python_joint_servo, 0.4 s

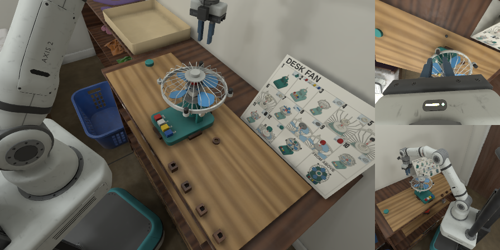R joints 9 36 73 -1 73 -12, 673 -99 297, -3 -1 -100, 6 -100 0, 26. Torso joints 535. Base. Camera 54 -438 674, 53 34 -78, 57 -82 3
arm.servo_j([0.156, 0.628, 1.280, -0.011, 1.266, -0.213])
arm.gripper.move(0.026)
torso.move(0.535)
base.move(0.000, 0.000, 0.000)

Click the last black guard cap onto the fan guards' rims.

arm.servo_j([0.150, 0.710, 1.156, -0.027, 1.362, 0.363])
arm.gripper.move(0.029)
base.move(0.000, 0.000, -0.001)
